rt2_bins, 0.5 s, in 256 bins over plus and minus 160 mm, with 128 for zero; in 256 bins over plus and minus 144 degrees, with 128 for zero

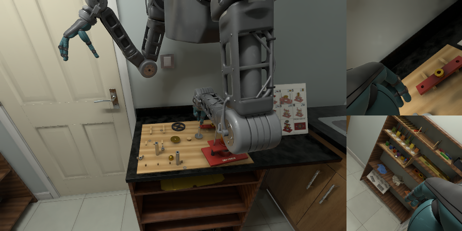R 412 -206 1342, 0 0 -100, 100 0 0, 96, tips 15 -12 123, 21 106 124, 4 106 125, -13 107 122. L -96 -61 985, 0 0 -100, 34 94 0, 22, tips 15 -29 124, 24 -66 125, 6 -66 125, -10 -40 66. Base. Camera 294 580 1465, -29 -81 -51, -94 35 -2

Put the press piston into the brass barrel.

0 128 128 128 128 128 128 0 128 128 128 128 128 128 128 128 128 128 128 128 128 125 125 128 128 128 186 128 128 128 128 128 128 128 128 128 128 128 128 128 128 128
